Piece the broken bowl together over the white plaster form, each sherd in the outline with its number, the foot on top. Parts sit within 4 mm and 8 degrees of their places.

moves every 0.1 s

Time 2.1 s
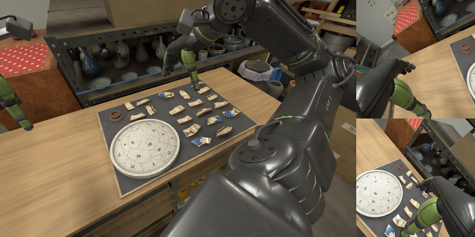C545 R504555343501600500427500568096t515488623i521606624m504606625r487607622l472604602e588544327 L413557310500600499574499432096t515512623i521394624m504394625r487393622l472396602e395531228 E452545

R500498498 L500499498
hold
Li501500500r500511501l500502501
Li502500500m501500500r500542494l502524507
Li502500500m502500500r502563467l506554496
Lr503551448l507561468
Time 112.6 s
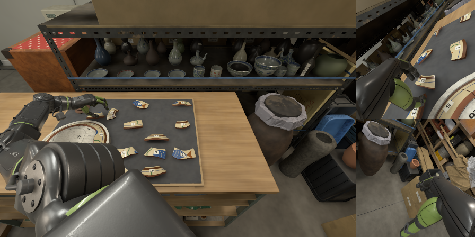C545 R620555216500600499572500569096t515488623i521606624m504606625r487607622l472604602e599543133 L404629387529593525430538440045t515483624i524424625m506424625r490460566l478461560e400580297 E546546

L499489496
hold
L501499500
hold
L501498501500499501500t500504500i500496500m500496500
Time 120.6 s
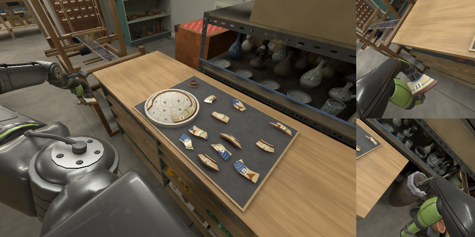C545 R620555216500600499572500569096t515488623i521606624m504606625r487607622l472604602e599544133 L392614390502600495513495401036t515479624i524428626m506427626r490457556l478459551e395536298 E546546

L501498500500500501500 B505487555
B504488547
B503490539
L501500500 B502493530
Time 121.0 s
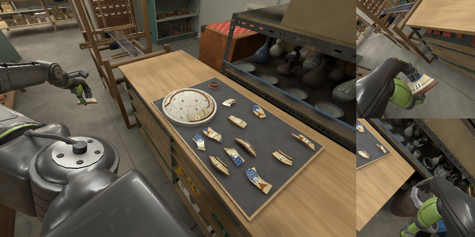C545 R620555216500600499572500569096t515488623i521606624m504606625r487607622l472604602e599544133 L392613390502600495513495401036t516479624i524428626m506428626r490457556l478459551e395536298 E546546

B502495521
B501497511
hold
hold
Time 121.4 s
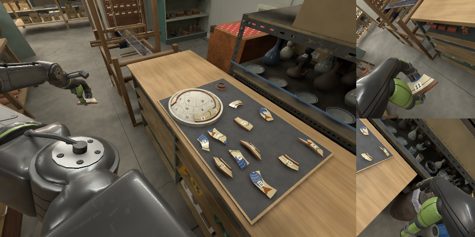C545 R620555216500600499572500569096t515488623i521606624m504606625r487607622l472604602e599544133 L392614390502600495513495401036t516479624i524428626m506428626r490457556l478459551e395536298 E546546

hold
hold
hold
L508499499501501500500t500488498
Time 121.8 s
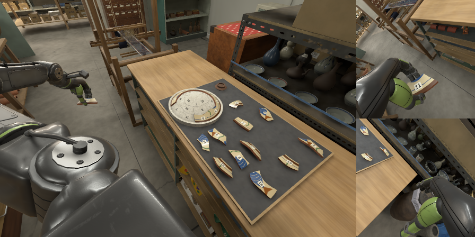C545 R620555216500600499572500569096t515488623i521606624m504606625r487607622l472604602e599544133 L392614390502600495513495401036t516479624i524428626m506428626r490457556l478459551e395536298 E546546

L517499498502503500500
L530499496503505501500
L543500494505506501500
L554500492506507501500
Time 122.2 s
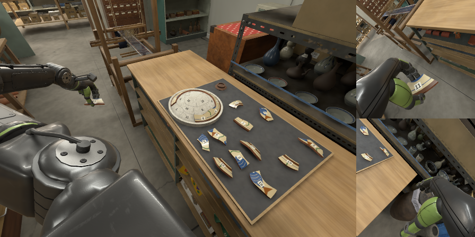C545 R620555216500600499572500569096t515488623i521606624m504606625r487607622l472604602e599544133 L404614389501600500507500400036t515479624i524428626m506428626r490457556l478459551e396532297 E546546

L562499491506508500500e500497498
L565499491505508500500e497509499
L564499492506507500500
L563500492506507499500
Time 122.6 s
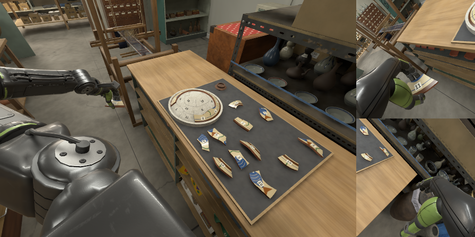C545 R620555216500600499572500569096t515488623i521606624m504606625r487607622l472604602e598543133 L431615385501600508495508400036t515479624i524428626m506428626r490457556l478459551e395534297 E546546

L564500492506508499500
L563501492505508499500
L564501492505508499500
L563502493506508499500
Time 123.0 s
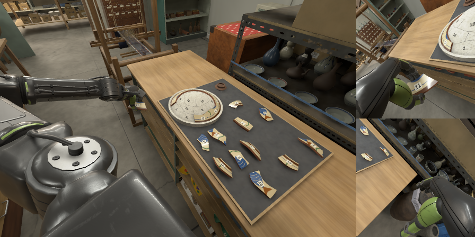C545 R620555216500600499572500569096t515488623i521606624m504606625r487607622l472604602e598543133 L458615381504599516483516403036t515479624i524428626m506428626r490457556l478459551e397542305 E546546

L563503493506508499500
L563504493505508499500
L564506493505508498500
L563509494505508498500
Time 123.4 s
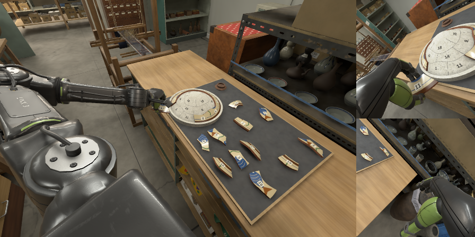C545 R620555216500600499572500569096t515488623i521606624m504606625r487607622l472604602e598543133 L485617378508597523472524407036t515479624i524428626m506428626r490457556l478459551e407548320 E546546

L561511494506508498500
L554515497506507498500
L543518499505507498500
L527517501503506498500
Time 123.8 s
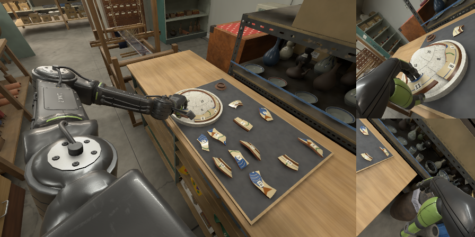C545 R620555216500600499572500569096t515488623i521606624m504606625r487607622l472604602e598543133 L508624377513595529463532413036t515479624i524428626m506428626r490457556l478459551e422556333 E546546

L513513502502504498500
L503507501
hold
hold
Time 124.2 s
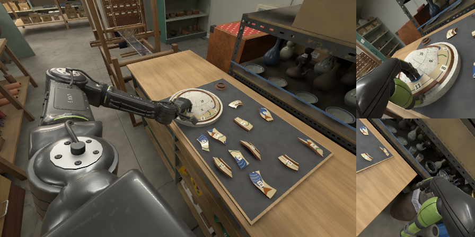C545 R620555216500600499572500569096t515488623i521606624m504606625r487607622l472604602e598543133 L512628378516594530460534415036t515479624i524428626m506428626r490457556l478459551e425558335 E546546

hold
hold
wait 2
L498499500
hold
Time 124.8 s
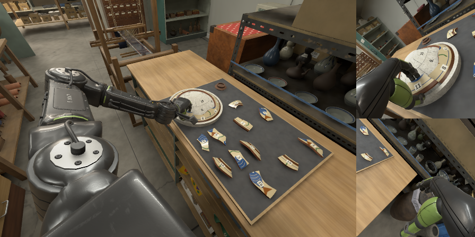C545 R620555216500600499572500569096t515488623i521606624m504606625r487607622l472604602e598543133 L511628378516594530460534415036t515479624i524428626m506428626r490457556l478459551e425558335 E546546

hold
hold
L501503502
L502507505
L502509506499501501500
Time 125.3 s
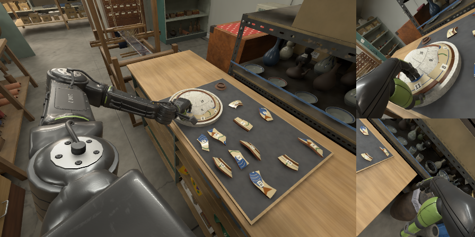C545 R620555216500600499572500569096t515488623i521606624m504606625r487607622l472604602e598543133 L512629379516594530460534415036t515479624i524428626m506428626r490457556l478459551e426558336 E546546

L501507505
L501504503
L500502501
L500500500
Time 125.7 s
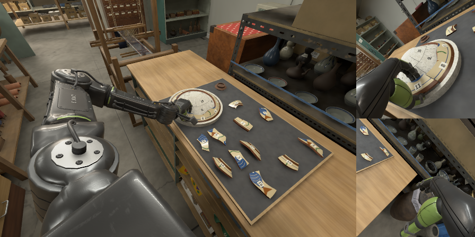C545 R620555216500600499572500569096t515488623i521606624m504606625r487607622l472604602e598543133 L512632380515594529459533415036t515479624i524428626m506428626r490457556l478459551e427559336 E546546

hold
hold
Lt500494499i500503499m500503499
Lt500501500i500501500m500501500
Lt500502500i500498500m500498500
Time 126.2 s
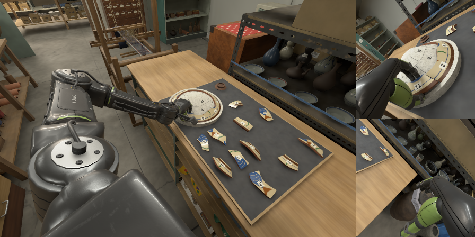C545 R620555216500600499572500569096t515488623i521606624m504606625r487607622l472604602e598543133 L512632380515594529459533415037t515480625i524428625m506427626r490457556l478459551e427559336 E546546

Lt500504500i500495500m500495500
Lt500506500i500492500m500492500r500501502l500501501
Li500494500m500495500r500502504l501503503
Lt500503500i500497500r500501503l501502505
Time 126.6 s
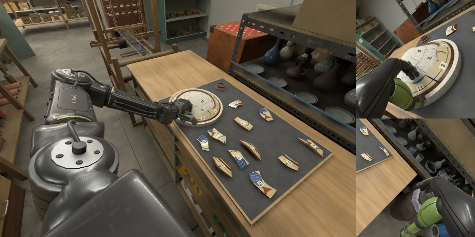C545 R620555216500600499572500569096t515488623i521606624m504606625r487607622l472604602e598543133 L512632380516594529459533415050t515486625i524421625m506420626r490458558l478460552e427559336 E546546

Lr500501507
Lr500501505l500500502
L499498499r500501505l500499503
L499497498
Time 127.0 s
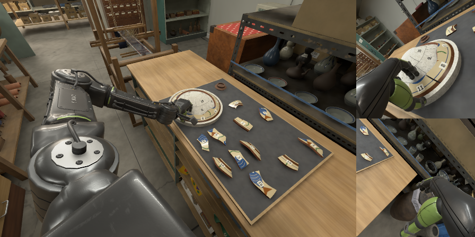C545 R620555216500600499572500569096t515488623i521606624m504606625r487607622l472604602e598543133 L512632380515594529459533415051t515486625i524420625m506420626r490460564l479461556e427559336 E546546

L499495497l500500503
L498492495
L496488493
L495485491
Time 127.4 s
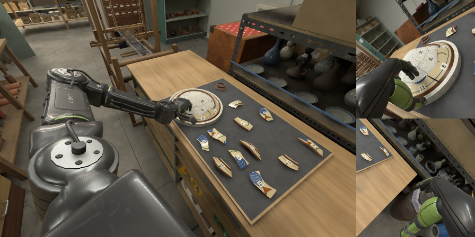C545 R620555216500600499572500569096t515488623i521606624m504606625r487607622l472604602e598543133 L511629378516594529459533415051t515486625i524420625m506420626r490460566l478461559e425558335 E546546

L495485491
L497489492
L498494496
hold
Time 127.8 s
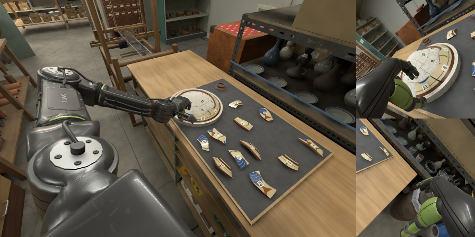C545 R620555216500600499572500569096t515488623i521606624m504606625r487607622l472604602e598543133 L510624376516594529460533415051t515486625i524420625m506420626r490460566l478461559e422556334 E546546

hold
hold
hold
L502493500499501500500t500504500i500496500m500496500
L505486500498503501500
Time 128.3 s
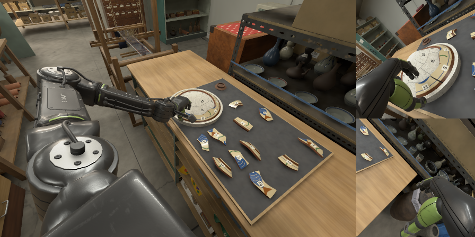C545 R620555216500600499572500569096t515488623i521606624m504606625r487607622l472604602e598543133 L510623376516594529459533415053t515487625i524419625m506420626r490460566l478461559e422556333 E546546

L517479500496505502500
L530476500495506502500e517496512
Re501502501 L546478500495507503500
L556483500494507503500
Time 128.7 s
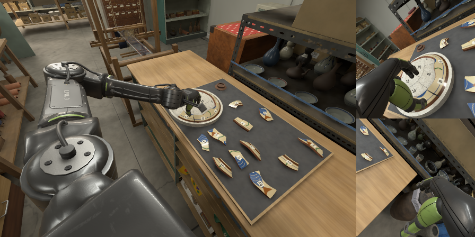C545 R620555216500600499572500569096t515488623i521606624m504606625r487607622l472604602e599543133 L523614376515596522451526417059t515490625i524416625m506417626r490460566l478461559e429555338 E546546

L561491500494507504500
L562494500495507503500
L562499499495507503500
L561502500495507503500e561499511
